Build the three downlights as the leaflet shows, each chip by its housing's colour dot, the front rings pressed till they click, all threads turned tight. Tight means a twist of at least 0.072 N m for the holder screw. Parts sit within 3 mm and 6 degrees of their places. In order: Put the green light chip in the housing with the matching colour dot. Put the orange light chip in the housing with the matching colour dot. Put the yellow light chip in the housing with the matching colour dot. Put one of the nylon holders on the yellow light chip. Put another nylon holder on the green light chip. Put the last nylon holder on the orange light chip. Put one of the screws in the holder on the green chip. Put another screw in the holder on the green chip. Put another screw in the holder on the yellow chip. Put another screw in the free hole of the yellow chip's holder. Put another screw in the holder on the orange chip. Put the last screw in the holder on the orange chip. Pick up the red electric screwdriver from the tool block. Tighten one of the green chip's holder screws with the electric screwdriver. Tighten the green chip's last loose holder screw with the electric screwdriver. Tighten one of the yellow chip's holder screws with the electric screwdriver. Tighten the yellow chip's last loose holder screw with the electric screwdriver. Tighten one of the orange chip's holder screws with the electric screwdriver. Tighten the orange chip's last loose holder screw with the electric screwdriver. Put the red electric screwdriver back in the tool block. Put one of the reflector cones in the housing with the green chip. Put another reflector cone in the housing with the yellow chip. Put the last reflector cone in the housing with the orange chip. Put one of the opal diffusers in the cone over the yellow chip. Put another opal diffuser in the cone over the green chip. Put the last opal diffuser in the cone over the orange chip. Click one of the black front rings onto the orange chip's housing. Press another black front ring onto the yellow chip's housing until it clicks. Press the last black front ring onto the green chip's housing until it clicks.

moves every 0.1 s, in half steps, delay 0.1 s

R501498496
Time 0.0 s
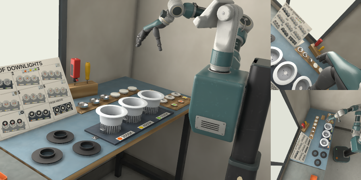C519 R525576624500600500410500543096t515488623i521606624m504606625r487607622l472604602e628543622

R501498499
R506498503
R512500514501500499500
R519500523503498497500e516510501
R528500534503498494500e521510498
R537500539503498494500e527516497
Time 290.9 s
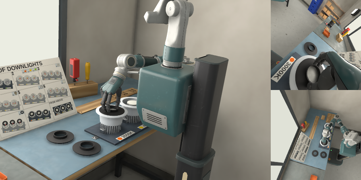C519 R488640577499600500443500418052t515509624i524576625m506576625r490543556l478542551e568600642

R504492498m500493498
R502492497
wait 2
Rt500508500i500496500m500496499
Rt500501500i500501500m500500501
Rt500499500m500501500
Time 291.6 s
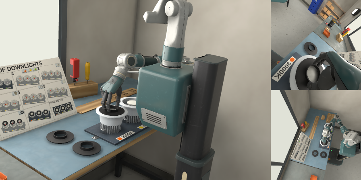C519 R488639577500600501443500418053t515510624i524578626m506578625r490543556l478542551e568600642

Rt500499500i500502500m500502500
Rt500498500i500502500m500502499
Rt500497500i500503500m500503500
Rt500497500i500506500m500505500r500498503l500499503
Rt500499500r500497504
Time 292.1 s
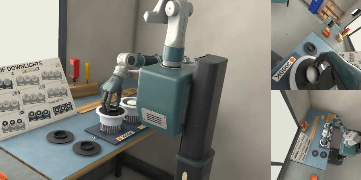C519 R488639577500600501443500418061t515506624i524582626m506582626r490543557l478542551e568599642

Rt500502500m500503500r500498507l501498506
Rl500499503
R499498497r500500504l500500503
R499494497r500500502l500500502
R500476496r500500502
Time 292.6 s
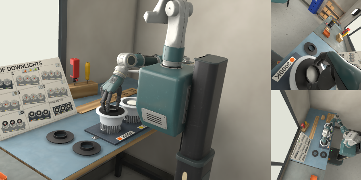C519 R488639577500600501443500418062t515508624i524585626m506585626r490540564l478540557e568599642

R500450493r500500502
R489450472t500497500i500503500m500503500l501500501e470476503
R473478437e432488501
R457510409m500503500e399502493
R454524398l500499501e389512487
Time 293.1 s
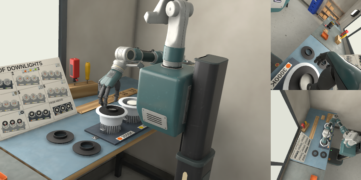C519 R485631570500600501443500418067t515506624i524588626m506587626r490540566l479540559e560596642

R454528398e388512477
R458528400
R457530401
R457540404497500501500
R462556416
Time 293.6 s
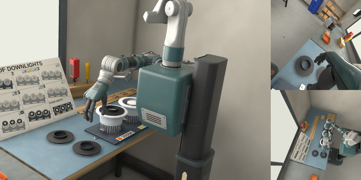C519 R473639545500600501443501418068t515505624i524588626m506588626r490540566l479539560e531599635

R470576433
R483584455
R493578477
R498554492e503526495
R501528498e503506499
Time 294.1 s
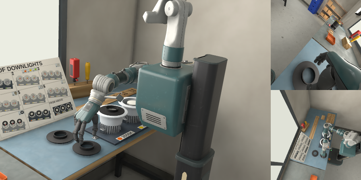C519 R467657532500600500443500418068t515505624i524588626m506588626r490540566l479539560e518611626

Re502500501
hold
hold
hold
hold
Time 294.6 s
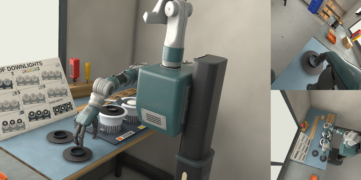C519 R467659533500600500443500418068t515505624i524588626m506588626r490540566l479539560e518612626

R494492487
R486484473
R474486449
R466496437
R470508445
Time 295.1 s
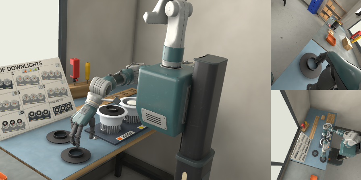C519 R464657526500600500443500418068t515505624i524588626m506588626r490540566l479539560e513611623

R482514464
R494510482500500500500
hold
hold
R501500498
hold
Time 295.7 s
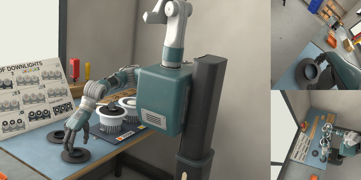C519 R460658520500600500443500418068t515505624i524588626m506588626r490540566l479539560e506613616

hold
hold
R501502498
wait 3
R498492492
R497486486
R495494485
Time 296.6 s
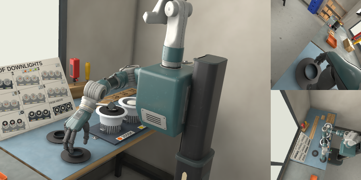C519 R460658520500600500443500418068t515505624i524588626m506588626r490540566l479539560e506613616

R494510487
R496512491
hold
hold
hold
R501514498
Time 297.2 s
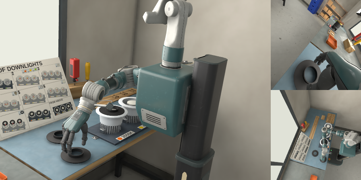C519 R459659518500600500443500418068t515505624i524588626m506588626r490540566l479539560e505614614

R501528498
R501530498
R501522498
hold
hold
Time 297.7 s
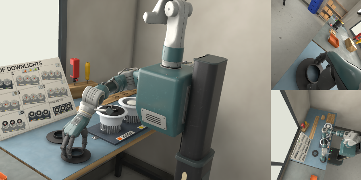C519 R459664518500600500443500418068t515505624i524588626m506588625r490540566l479539560e506617613

hold
Rt500505500i500496500m500495500
hold
Rt500505500i500496500m500495500
Rt500505500i500496500m500495500
Rt500505500i500496500m500495500
Rt500499500i500495500m500495500
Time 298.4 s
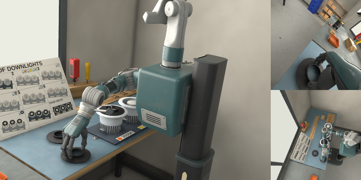C519 R459664518500600500443500418058t515510624i524584626m506584625r490540566l479539560e506617613

Ri500495500m500495500
Ri500495500m500500499
Ri500495500m500501500
Rt500504500i500499500m500498500
Rt501510500i499497500m500495500r500500498l500501499
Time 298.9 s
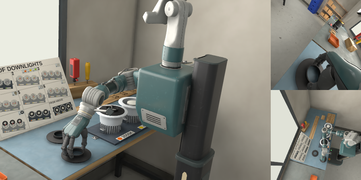C519 R459664518500600500443500418056t515508624i524577626m506581625r490540566l479539560e506617613

Rt501516499i499495499m500492499r500500497l501500497
Rt501516499i499493499
Rt501516498i499491498m500492498r500500497l501501497
Rr500500497l501500497
hold
